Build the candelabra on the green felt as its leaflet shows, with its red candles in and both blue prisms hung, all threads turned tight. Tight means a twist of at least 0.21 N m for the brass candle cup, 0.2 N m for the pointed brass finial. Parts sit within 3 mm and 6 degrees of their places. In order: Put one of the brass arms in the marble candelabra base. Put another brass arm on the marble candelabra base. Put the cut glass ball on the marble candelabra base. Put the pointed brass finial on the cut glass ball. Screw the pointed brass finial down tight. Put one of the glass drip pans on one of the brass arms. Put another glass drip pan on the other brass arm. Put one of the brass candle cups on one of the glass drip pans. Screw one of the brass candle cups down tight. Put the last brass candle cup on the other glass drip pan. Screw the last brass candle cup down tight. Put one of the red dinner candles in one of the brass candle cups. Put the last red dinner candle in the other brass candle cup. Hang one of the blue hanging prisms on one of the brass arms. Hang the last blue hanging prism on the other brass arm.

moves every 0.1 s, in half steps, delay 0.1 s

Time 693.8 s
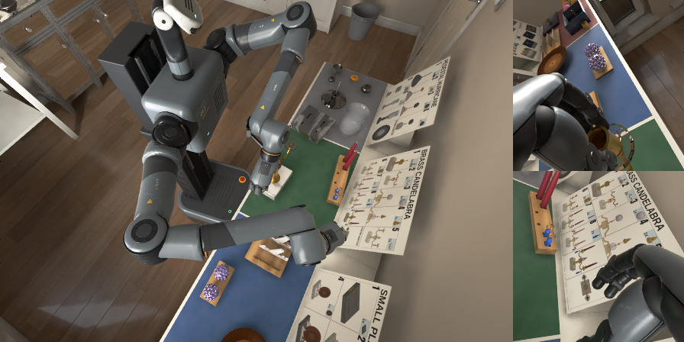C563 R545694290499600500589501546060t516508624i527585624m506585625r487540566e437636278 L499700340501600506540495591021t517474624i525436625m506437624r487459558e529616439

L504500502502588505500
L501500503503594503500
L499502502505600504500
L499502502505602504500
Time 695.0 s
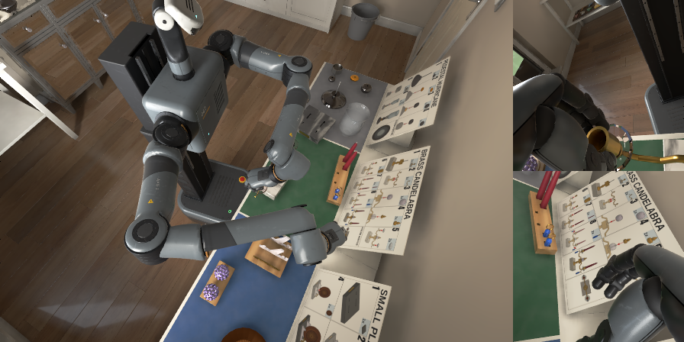C563 R546694290499600500589501546060t516508624i527585624m506585625r487540566e437636278 L499701340503600506600497505022t516475623i525436625m506437625r486457556e530648421

L500500504499440497500t500501500i500498500
L499500502497412497500t501501500i500498500m500498500e525466569
L499502502497400497500t500502500i500497500m500498500
L501500503497398497500t500504500i500496500m500497499
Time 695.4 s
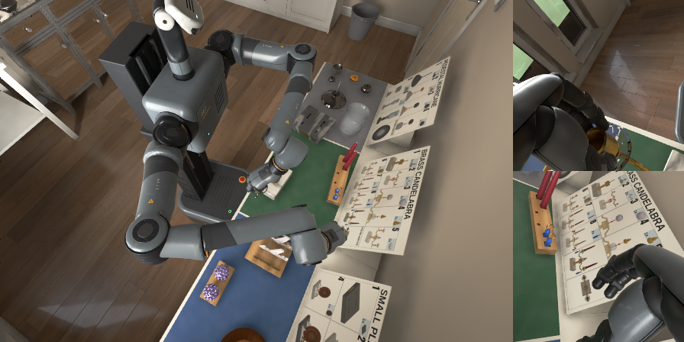C563 R546694291499600500589501546060t516508624i527585624m506585625r487540566e437636278 L500701340502600507585494553026t516477623i525434625m506434625r486457556e534644431

L499500502497406497500t500502500e496412546
L499500502497416497500
L497500501496422498500t500499500e488442519
L496500500494422498500e500492515
